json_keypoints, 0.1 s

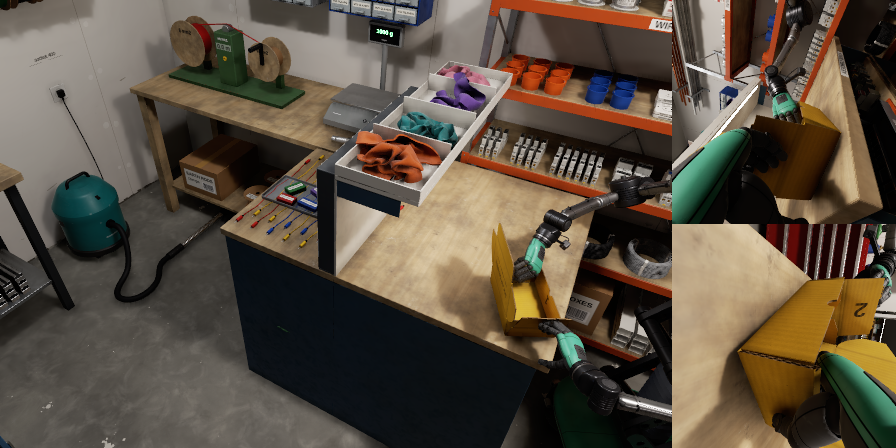R 549 -150 898, 73 -7 -68, -4 99 -14, 4, tips 12 37 123, 20 56 124, 4 55 122, -13 54 121, -27 57 108. L 518 146 930, 46 -56 -69, 26 83 -50, 67, tips 15 -6 124, 21 -88 125, 4 -88 126, -13 -88 122, -28 -90 109. Base. Camera 1021 976 1982, 5 -77 -63, -100 -7 1
{"right": {"points": [461.0, -141.6, 979.4, 549.6, -161.4, 900.0, 548.7, -138.0, 896.8], "thumb": [12.4, 37.0, 123.3], "index": [19.6, 56.3, 124.1], "middle": [4.0, 55.0, 122.5], "ring": [-12.7, 54.4, 121.3], "little": [-27.1, 57.3, 108.4]}, "left": {"points": [463.5, 213.7, 1012.6, 529.8, 182.2, 908.1, 506.8, 110.2, 951.6], "thumb": [14.7, -5.6, 124.5], "index": [21.0, -87.9, 125.0], "middle": [3.9, -87.5, 125.6], "ring": [-12.7, -88.4, 121.8], "little": [-27.7, -90.1, 108.9]}, "base": [0.0, 0.0, 0.000]}

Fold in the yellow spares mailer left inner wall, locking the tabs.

{"right": {"points": [461.1, -141.6, 979.4, 549.6, -159.5, 899.8, 548.9, -139.7, 897.1], "thumb": [14.4, 62.0, 112.5], "index": [19.7, 44.1, 119.1], "middle": [4.6, 46.1, 117.8], "ring": [-12.0, 52.9, 120.7]}, "left": {"points": [469.7, 194.3, 1015.6, 546.1, 153.9, 921.6, 514.8, 85.6, 966.1], "thumb": [14.5, -5.5, 124.3], "middle": [3.8, -87.8, 125.6], "little": [-27.6, -90.2, 109.1]}}
